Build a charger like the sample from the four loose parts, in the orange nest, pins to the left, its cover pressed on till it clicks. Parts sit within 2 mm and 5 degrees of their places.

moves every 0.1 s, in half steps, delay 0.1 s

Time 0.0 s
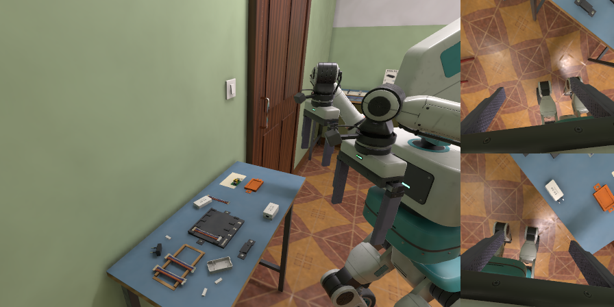C525 R565596443500600500477500597128e587543513 L565598364500600499477501597128e625544320

hold
B501500497
B504500488
B509500477
B513500466
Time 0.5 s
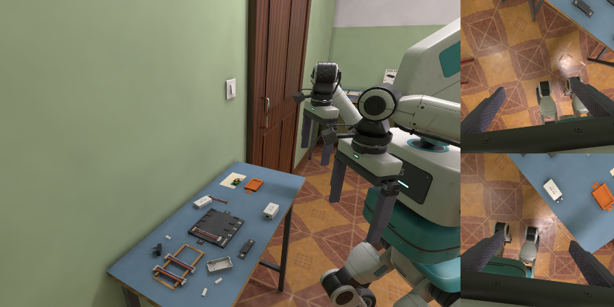C525 R565596445500600500480500598128e588543514 L563598365500600500480500598128e622544320

B517499455
R500500502 L498500502 B520499445
B523499438
B525498432
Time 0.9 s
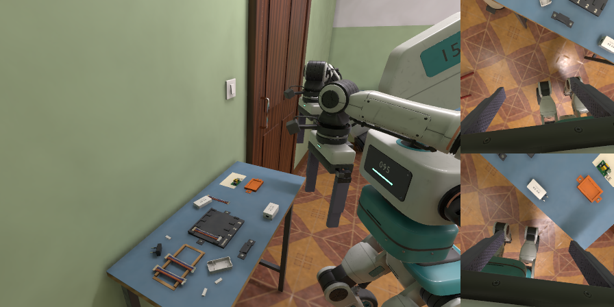C525 R561596457500600500494500600128e593543521 L547598379500600499494501600128e602544324

B526498427
R500500502 L500500502 B527498424
B528498423
B528498423
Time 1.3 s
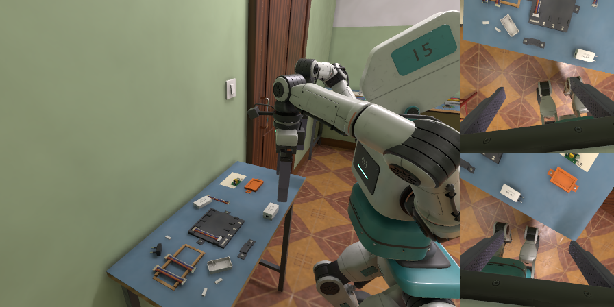C525 R559596476500600500517500599128e604543532 L528598403500600499516501599128e570544338

B527498425
B526498430
B524499436
B521499443
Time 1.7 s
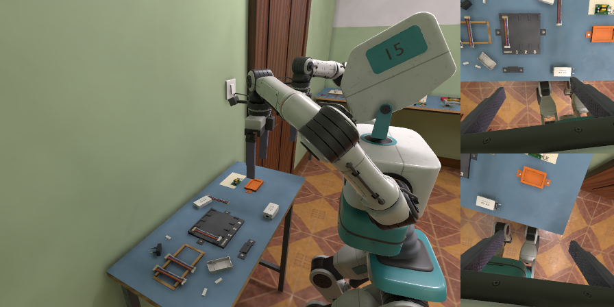C525 R561596498500600500540500592128e621543541 L513598434500600499540501592128e535544363

B517499452
B514499462
R500500498 B510500472
L500500498 B506500483
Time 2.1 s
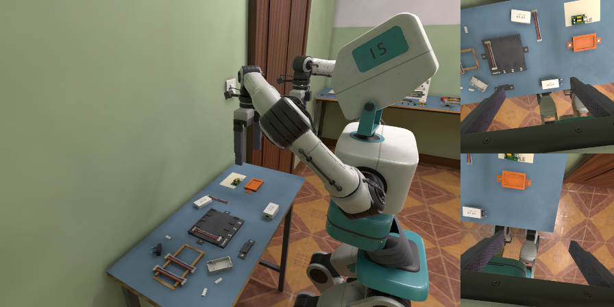C525 R564596507500600500550500586128e628543543 L509598450500600499550501586128e523544376

L500500496
hold
hold
hold
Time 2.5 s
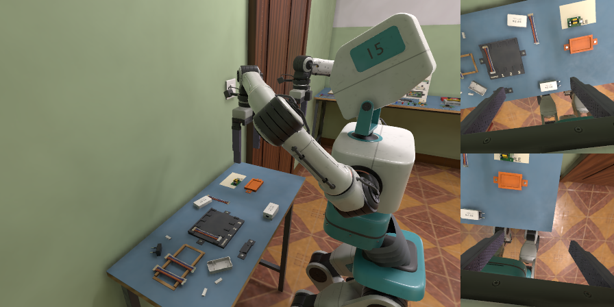C525 R565596508500600500552500585128e630543543 L509598452500600499552501585128e521544379

hold
R504500508 L495508486500496500460
R511500517 L490520468500488500460
R520500533 L481538443500478500460
R526500543 L474556417500470500500e496530418
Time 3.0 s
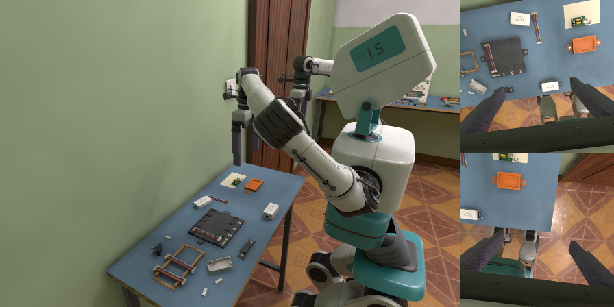C525 R566596510500600500552500585128e631544544 L508600448500600499548501588128e520545375

R522500535 L467568396500464500500e501544400
R513500523 L462576384500460500460e494574392
R507500512 L460580380500456500464
L462580380498456498500e505600400
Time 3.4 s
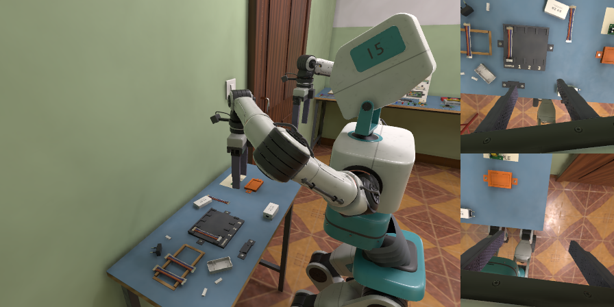C525 R570596518500600500552500586128e636548548 L501614427500600500524500597067e519556354

L462578380498456500500e515606407
L460578380498458500500e528608416
L464578392498462500500e533604432
L471578407498466500500
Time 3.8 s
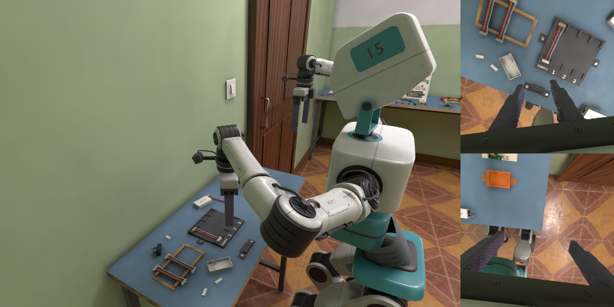C525 R570596518500600500552500585128e637548548 L492632401500600501491499600052e522579333

L479570435498476500500
L486562463498486500500
L493544482
L498526494
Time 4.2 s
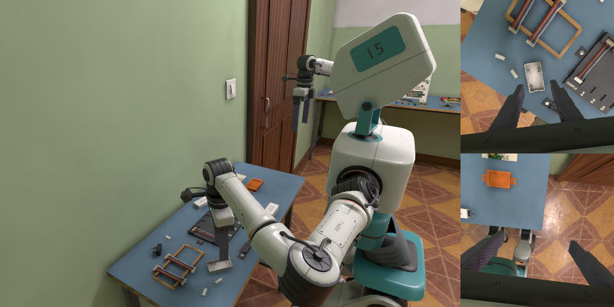C525 R570596518500600500552500585128e637548548 L487648386501600501472500596052e528594325

hold
hold
hold
hold
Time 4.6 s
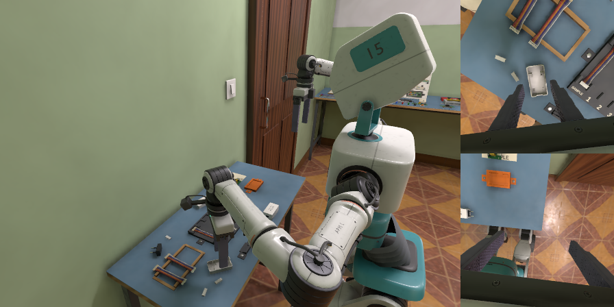C525 R570596518500600500552500585128e637548548 L487651386500600500472500596052e529596324

L496512500
L492522500
L494528500
L498528498
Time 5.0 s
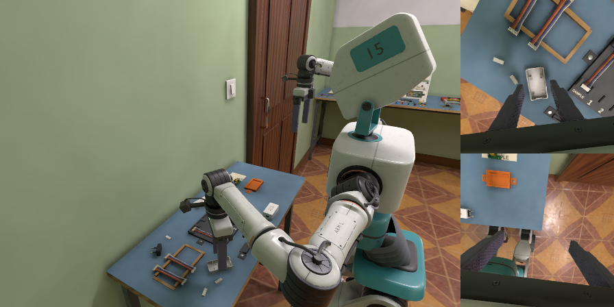C525 R570596518500600500552500585128e637548548 L486654386500600500472500596052e529596325

L498524500
L500516500
L500508500
hold
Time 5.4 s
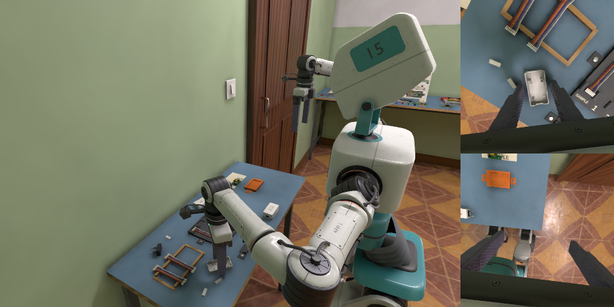C525 R570596518500600500552500585128e637548548 L486659386500600500472500596052e529597324

hold
hold
L500500500500500500482
hold
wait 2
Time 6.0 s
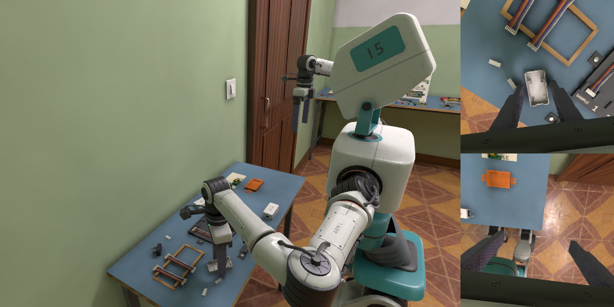C525 R570596518500600500552500585128e637548548 L486659386500600500472500596040e529597324

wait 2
L500492500
L500478500
L502464508
L505452520500496500500
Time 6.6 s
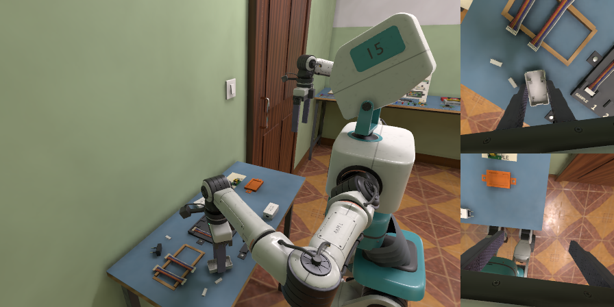C525 R570596518500600500552500585128e637548548 L486657385500600500472500596037e529596324

L510456540500492500500
L519474561500488500500
L526492585500484500500
L529500603500480500500
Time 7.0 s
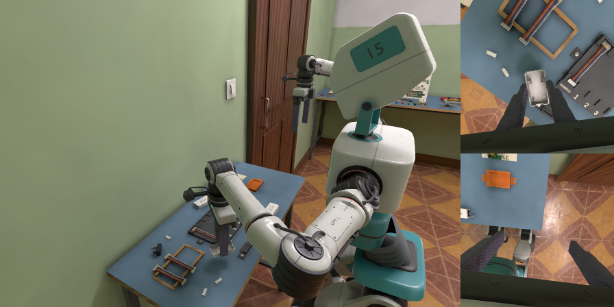C525 R570596518500600500552500585128e637548548 L488648394500600500467500594037e524590329

L532500611502478498500
L532500613502478498500
L532500613502478500500
L534500614502478500500
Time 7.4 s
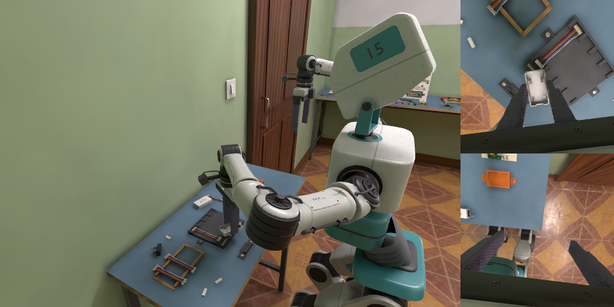C525 R570596518500600500552500585128e637547548 L495648417500600498452501588037e513578345

L534500614504476500500
L532498615504476500500
L532498615502478500500e482470611
L530500615502478500500e492472613
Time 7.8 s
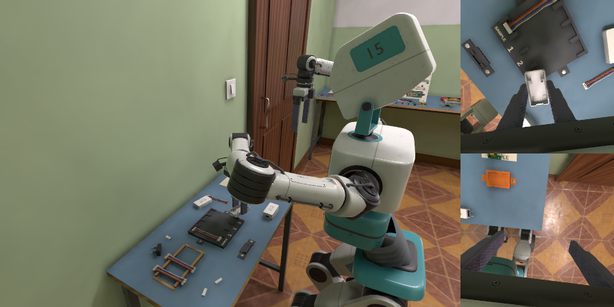C525 R570596518500600500552500585128e637547548 L503648442500600499438501578037e505571367

L530500615502478500500
L532500613502478500500
L532498613502478500500
L532498613502478500500
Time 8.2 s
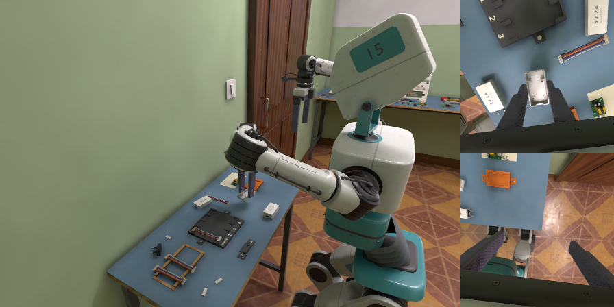C525 R570596518500600500552500585128e636548548 L510648466500600499425501567037e505566393

L530500609502478502500e527500605
L527500603502480502500e533502594
L520504585502484500500e530508577
L515514561502488500500
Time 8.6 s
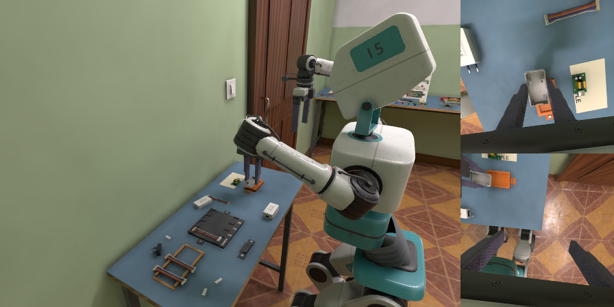C525 R571596518500600500552500585128e637547548 L518648492500600499415501553037e512568421

L506522538502492502500
L503528516
L498524504
L498512498
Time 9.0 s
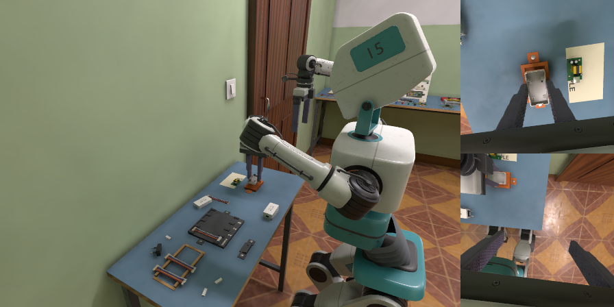C525 R570596518500600500552500585128e637547548 L520653499500600499412500548037e514570426

hold
L500500500
hold
L500502500
L502506498500502500500
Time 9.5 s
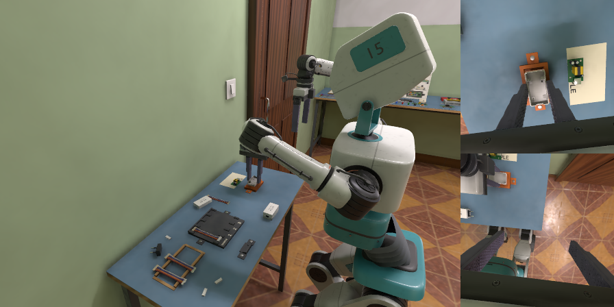C525 R570596518500600500552500585128e637547548 L520654499500600500412500548037e514571426

L502510496
L500512498
L500512500
L500510500
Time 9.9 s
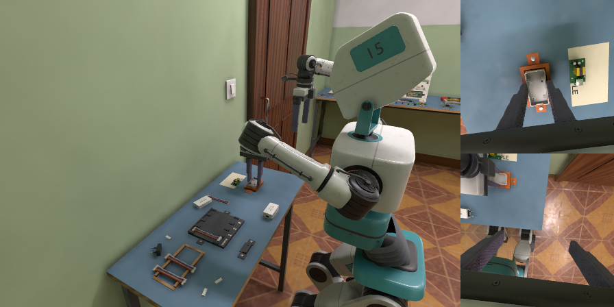C525 R570596518500600500552500585128e637547548 L520656499500600499413500549037e513572426

L500508500
hold
hold
L500504500500500498511
hold
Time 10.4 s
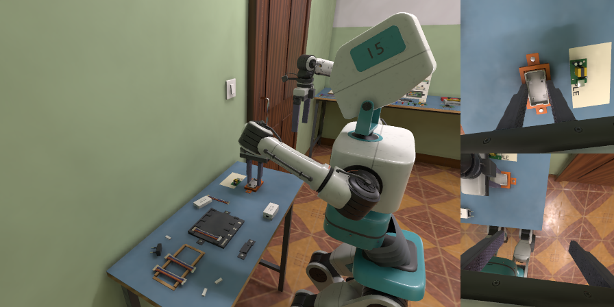C525 R571596518500600500552500585128e637547548 L520657499499600500413500549037e513572426

hold
hold
L500498500
L500486500
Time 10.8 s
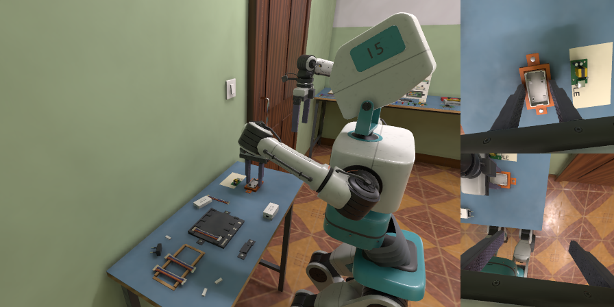C525 R570596518500600500552500585128e637547548 L520658498500600499413500549048e513573426

L498472502
L484460505
L468458508
L445472515500502500500
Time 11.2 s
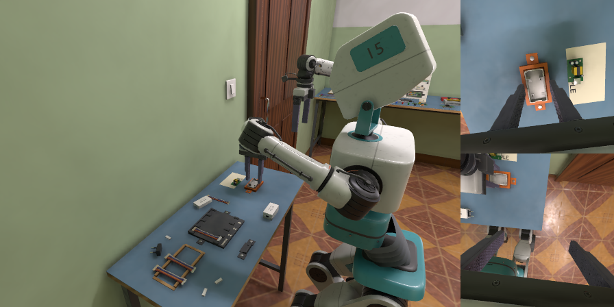C525 R571596518500600500552500585128e637547548 L519653499500600500413500549048e514571425

L425490524
L425500524500502502500
L435502519
L457506512
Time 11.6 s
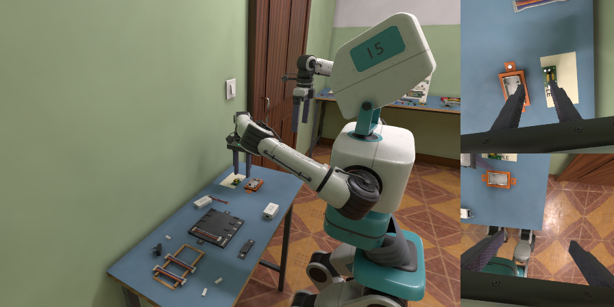C525 R570596518500600500552500585128e637547548 L505649503500600500413501550048e515575429

L478514507
L492512502
hold
hold
